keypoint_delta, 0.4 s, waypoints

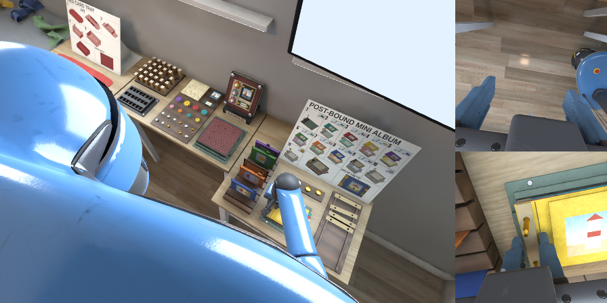R 187 895 240, -1 100 -1, 85 0 -53, 23. L -467 738 502, 0 100 0, 84 0 -54, 94. Base. Camera 938, 0 88 47, 100 0 0

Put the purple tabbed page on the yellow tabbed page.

R503356552491500490503502528 B500500500
